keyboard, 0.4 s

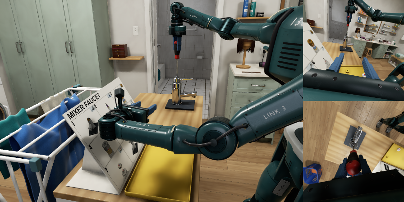R 141 156 1238, 1 100 -1, 40 -1 -92, 33. L -30 298 727, 48 6 88, 88 1 -48, 56. Base. Camera 508, -1 36 93, 100 3 0

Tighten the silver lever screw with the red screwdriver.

R> f1 q47 x32
